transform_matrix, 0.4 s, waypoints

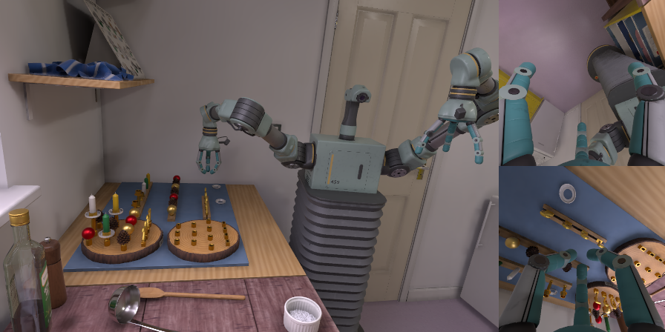R 58 -568 195, 0 0 -100, 98 18 0, 19, tips 0 -18 147, 15 9 147, -15 9 147. L 421 165 418, 0 0 -100, 0 -100 0, 142, tips 0 82 147, 71 -41 147, -71 -41 147. Base. Camera 1285 -412 568, -96 1 -27, -1 100 8
right matrix: -0.183 0.983 0.000 0.058 0.983 0.183 -0.002 -0.568 -0.002 0.000 -1.000 0.195; gripper: 0.019; thumb: 0.000 -0.018 0.147; index: 0.015 0.009 0.147; middle: -0.015 0.009 0.147
left matrix: 1.000 0.001 -0.002 0.421 0.001 -1.000 0.001 0.165 -0.002 -0.001 -1.000 0.418; gripper: 0.142; thumb: 0.000 0.082 0.147; index: 0.071 -0.041 0.147; middle: -0.071 -0.041 0.147
base: 0.000 0.000 0.000

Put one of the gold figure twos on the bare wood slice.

right matrix: -0.174 0.985 -0.002 0.058 0.985 0.174 0.003 -0.570 0.003 -0.001 -1.000 0.068; gripper: 0.018; index: 0.015 0.008 0.147; middle: -0.015 0.008 0.147
left matrix: 1.000 0.001 -0.002 0.421 0.001 -1.000 0.000 0.165 -0.002 0.000 -1.000 0.418
